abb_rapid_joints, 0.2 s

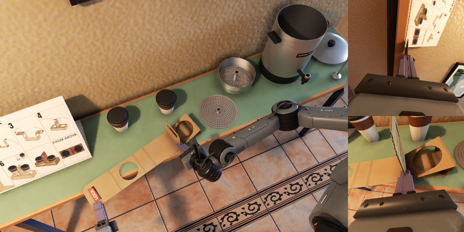R joints 58 -8 -81 70 -29 -89 -65, 585 133 30, 80 -19 -57, -21 -98 3, 1. L joints 31 49 -39 44 -1 48 -36, 674 517 8, 90 -44 -1, -1 -3 100, 1. Torso joints 375. Base. Camera 290 495 1177, 31 -35 -88, -76 -65 -1
T_ROB_R: MoveAbsJ [58.3,-8.2,-80.5,70.2,-29.5,-89.5,-64.9], vmax, fine, tool0;
T_ROB_R: g_MoveTo 0.8;
T_ROB_L: MoveAbsJ [31.5,49.3,-39.5,43.8,-1.2,47.7,-36.2], vmax, fine, tool0;
T_ROB_L: g_MoveTo 1.1;
Set_torso [375.4];
Set_base [0.0,0.0,0.0];

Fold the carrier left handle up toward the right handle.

T_ROB_R: MoveAbsJ [57.9,-8.0,-80.2,70.3,-29.7,-89.1,-65.0], vmax, fine, tool0;
T_ROB_R: g_MoveTo 0.0;
T_ROB_L: MoveAbsJ [29.3,54.4,-39.6,53.3,0.1,41.7,-38.1], vmax, fine, tool0;
T_ROB_L: g_MoveTo 0.3;
Set_base [0.1,-0.2,0.0];
